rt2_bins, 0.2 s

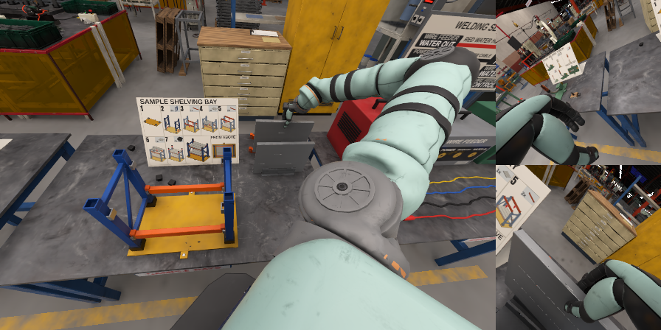R 362 -656 970, 2 11 -99, 73 -68 -6, 0, tips 13 31 104, 18 43 104, 3 42 105. L 439 405 1122, 0 -11 -99, -100 3 0, 34, tips 13 -16 104, 18 -62 105, 3 -63 105. Base. Head -49 45. Camera 93 -64 1402, 40 -54 -74, -75 -65 7

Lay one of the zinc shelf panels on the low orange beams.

0 128 128 132 128 128 126 255 128 128 128 128 128 128 128 128 128 128 128 128 128 128 128 149 128 128 128 128 128 128 128 128 128 128 128 128 128 128
